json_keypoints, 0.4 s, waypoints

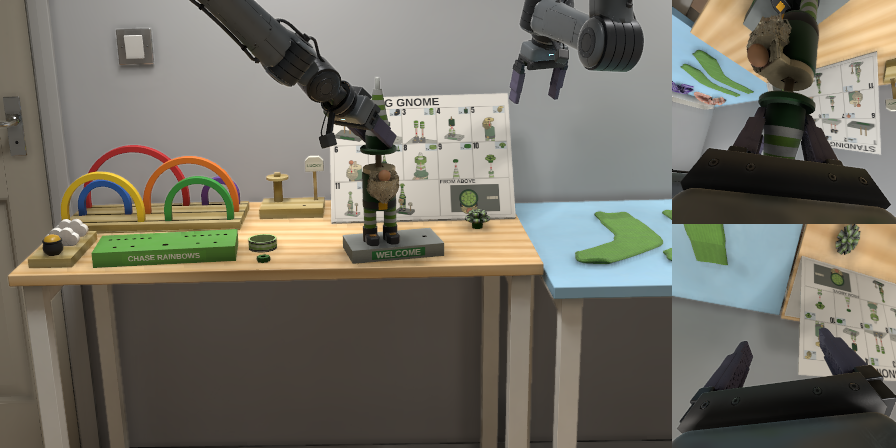R 335 -301 273, 31 0 -95, 0 100 0, 94. L 218 143 244, 30 -71 -64, 92 38 0, 50. Base. Camera -1465 908 614, 89 -35 -29, -38 -93 -3
{"right": {"points": [298.5, -301.5, 387.0, 335.6, -358.1, 272.7, 335.1, -244.1, 272.9]}, "left": {"points": [182.6, 227.6, 321.1, 250.2, 156.2, 243.9, 185.8, 129.6, 243.6]}, "base": [0.0, 0.0, 0.000]}

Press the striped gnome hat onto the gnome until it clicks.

{"right": {"points": [298.5, -301.4, 387.1, 335.6, -358.0, 272.8, 335.0, -244.0, 273.0]}, "left": {"points": [182.5, 226.9, 311.9, 245.5, 153.7, 234.7, 190.3, 130.8, 234.4]}, "base": [0.0, -0.1, 0.000]}
